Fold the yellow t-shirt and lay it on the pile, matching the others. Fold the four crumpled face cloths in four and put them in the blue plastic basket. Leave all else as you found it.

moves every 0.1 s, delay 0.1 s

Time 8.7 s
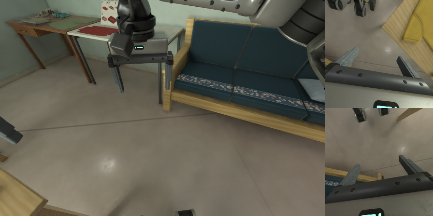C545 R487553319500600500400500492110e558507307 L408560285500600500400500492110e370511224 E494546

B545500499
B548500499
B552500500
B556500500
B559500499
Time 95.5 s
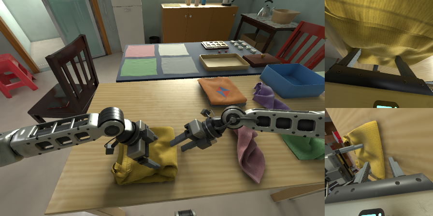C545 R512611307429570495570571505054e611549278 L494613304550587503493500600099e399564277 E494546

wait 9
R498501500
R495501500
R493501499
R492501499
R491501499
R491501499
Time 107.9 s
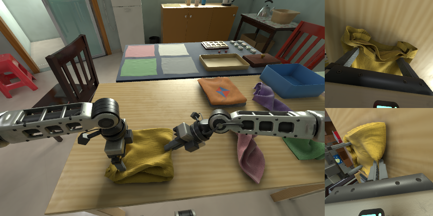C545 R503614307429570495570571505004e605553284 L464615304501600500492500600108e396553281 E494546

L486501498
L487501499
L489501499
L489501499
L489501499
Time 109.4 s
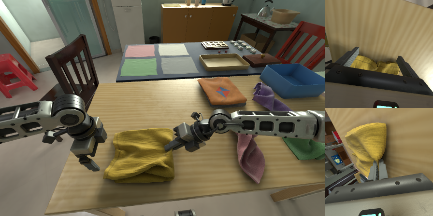C545 R503614307429570495570571505004e606553283 L443609303500600500493500600108e382546267 E494546

L486475501
L488479500e493487492
L491484500e495490494
L495492500e497494497
hold
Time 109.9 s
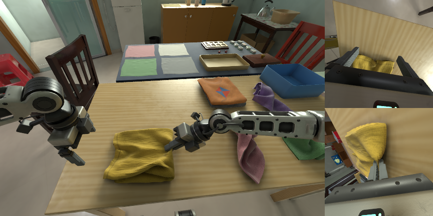C545 R503614307429570495570571505004e606553284 L437598303500600500493500600108e378540262 E494546

hold
hold
hold
R500497500500500499500
R500493500
R499488501500500499500
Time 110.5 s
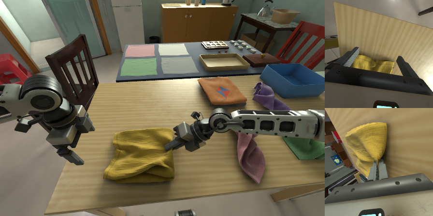C545 R503613307430571495571571505004e606553284 L437597303500600500493500600108e377539262 E494546

R499484501500500499500
R500482501500500498500
R500481501501500498500e500487504
R499480501501500498500
R499480501500500497500 L500500500
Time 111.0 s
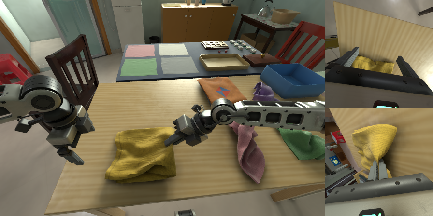C545 R503604307432573496573568505004e606548285 L437598303500600500493500600108e377539262 E494546

R500480502500499497500
R501479502501499497500
R502479503501499495500
R502478503501499494500
R503477503501498494500
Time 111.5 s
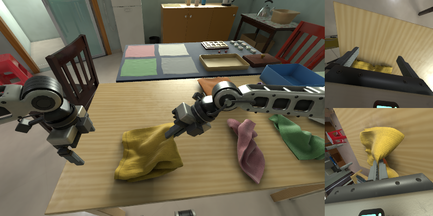C545 R504593308437578496578563507004e606543287 L437598303500600500493500600108e377539262 E494546

R504476504502498493500
R505475505502498492500
R505476505502498492500
R506476506502498492500
R506476507502498492500
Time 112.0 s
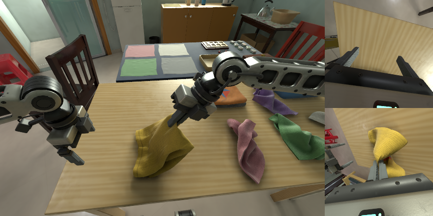C545 R506580311449586496585551512004e603535291 L437598303500600500493500600108e377539262 E494546

R506477506502498492500
R506478506502498492500
R507479507501497492500e491481506
R508479509501496492500
R509479510501495491500
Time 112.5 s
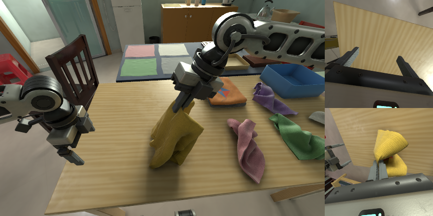C545 R510566315464593497591536518004e599523295 L437598303500600500493500600108e377539262 E494546

R510478511501494491500
R512478512501493491500
R513477513501492491500
R513478515502491491500
R514479516502490491500
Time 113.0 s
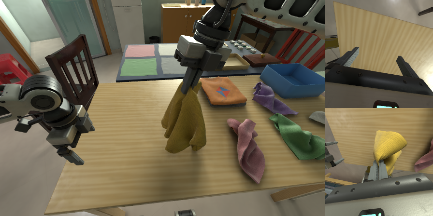C545 R516555321479598494593522529004e594517297 L437597303500600500493500600108e377539262 E494546

R515481516502490491500
R515482516502490492500
R516484516503490492500
R516486517503490493500
R516490517504490495500e499488497
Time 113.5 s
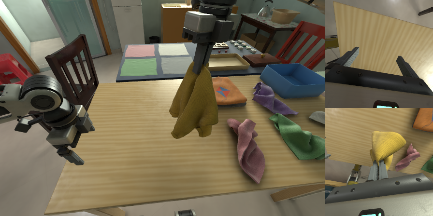C545 R525545329495600496588507547004e589511299 L437597303500600500493500600108e377539262 E494546

R516492518505491496500e501486495
R517494518505491496500e503491495
R518496518505490497500
R519497520506489498500
R520497520506488498500
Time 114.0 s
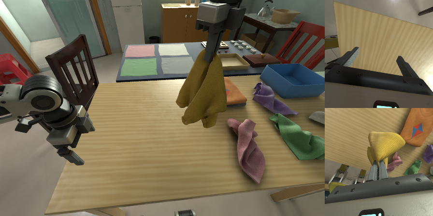C545 R534542339502600504578496563004e589506297 L437598303500600500493500600108e377539262 E494546

R520497521506487498500
R521497522506486499500
R522497522507486499500
R522497522507486498500
R522497523507486498500
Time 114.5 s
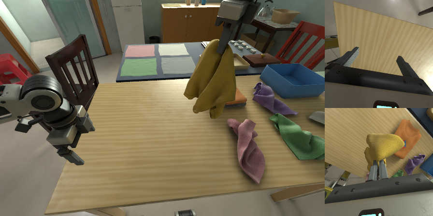C545 R546540351502599516560486579004e594508295 L437598303500600500493500600108e377539262 E494546

R521498524507486499500
R521498523507487499500
R520498523507487498500
R519498523507488498500
R518499523507489498500
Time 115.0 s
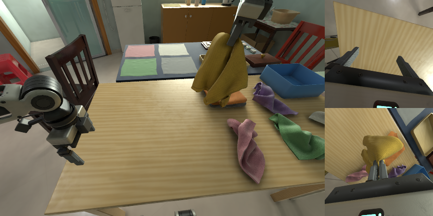C545 R557539363499596528538474589004e598510293 L437598303500600500493500600108e377539262 E494546

R517499522507490498500
R516499522507491498500
R514500522507492498500
R513501522507492498500
R513501524508492497500
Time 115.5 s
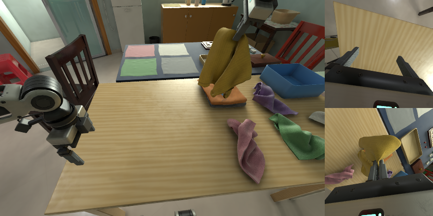C545 R566539375497592540522462590004e599512293 L437598303500600500493500600108e377539262 E494546

R513501525509493497500
R512502525509493497500
R512503525509494497500
R512503526509494497500
R511503525509494497500
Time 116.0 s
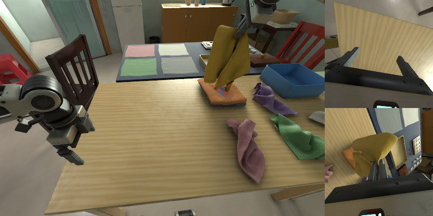C545 R574540389496585553508447585004e598515294 L437598303500600500493500600108e377539262 E494546

R509503523508495497500
R508502520507496497500
R505501512505497498500
R502500504502499499500
hold
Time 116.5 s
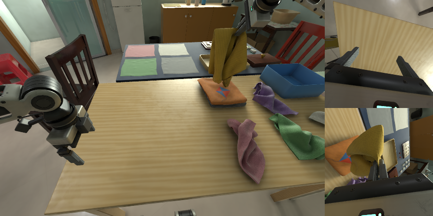C545 R578542399495578562499438578004e595517296 L437598303500600500493500600108e377539262 E494546

hold
hold
hold
R502501506503498499500
R504502512505497498500
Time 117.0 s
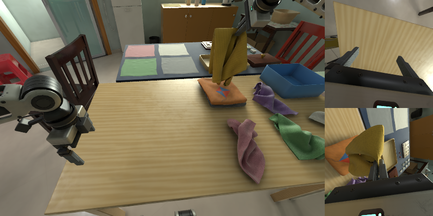C545 R578542399496578562498438578004e595517296 L437598303500600500493500600108e377539262 E494546

R505502513505498498500
R504501510504499499500
R502501505
R500500501501499500500
hold
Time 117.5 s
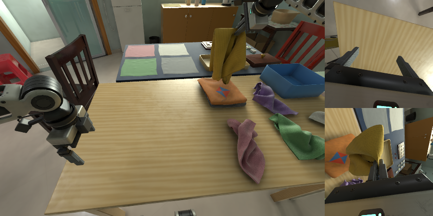C545 R580543404495574567495433574004e594519298 L437598303500600500493500600108e377539262 E494546

hold
hold
hold
hold
hold
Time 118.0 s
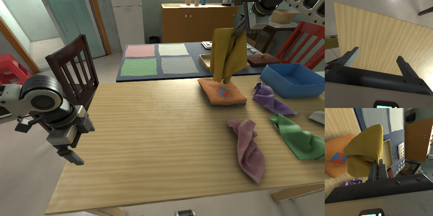C545 R580543404495574567495433574004e594519298 L437598303500600500493500600108e377539262 E494546

hold
hold
hold
hold
hold
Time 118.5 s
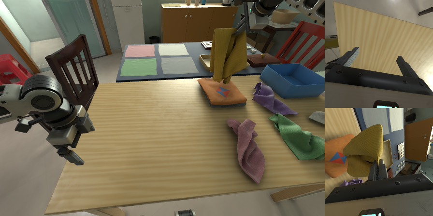C545 R580543404495574567495433574004e594519298 L437598303500600500493500600108e377539262 E494546

hold
hold
hold
R500500500
hold
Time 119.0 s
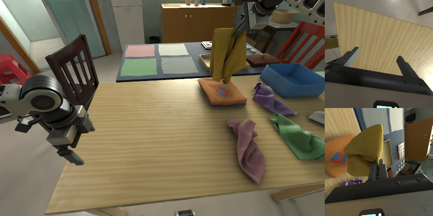C545 R580543404495574567495433574004e594519298 L437598303500600500493500600108e377539262 E494546

hold
hold
hold
hold
hold
R497499494499500500500
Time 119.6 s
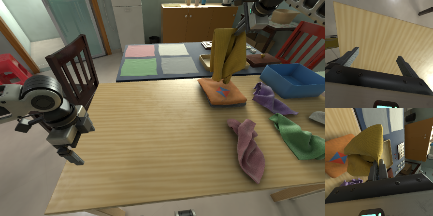C545 R580543404495574567495433574004e594519298 L437598303500600500493500600108e377539262 E494546

R493499486497500500500
R490499480496500499500
R488499477495500499500
R486499473494500499500
R484499469494500500500
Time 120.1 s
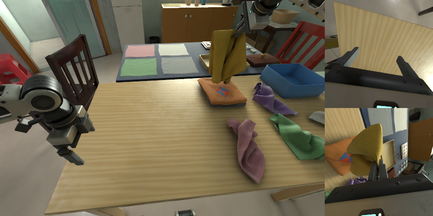C545 R576542396496578563494437578004e598518295 L437598303500600500493500600108e377539262 E494546

R482499466493499500500
R481499464492499499500
R480499463492500499500
R480499461492500499500
R479499460491500500500
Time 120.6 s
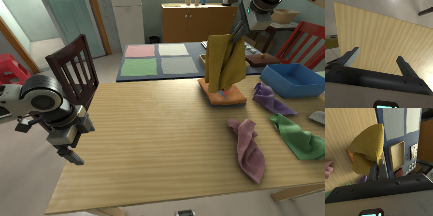C545 R566542377497585552494448585004e603516290 L437598303500600500493500600108e377539262 E494546

R479499459491500500500
R478499459491500499500
R478499460492499499500e500493498
R479499461492499500500e500493498
R480500461492500500500e499493499
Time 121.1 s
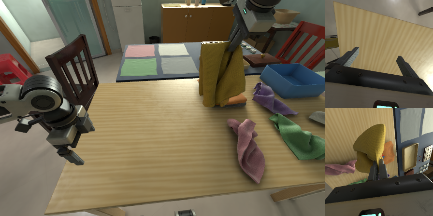C545 R553541354498593538493462592004e605513287 L437598303500600500493500600108e377539262 E494546

R481500464492500500500
R481500466493500499500
R482500466493500499500
R483501465493500500500
R484502464494500500500
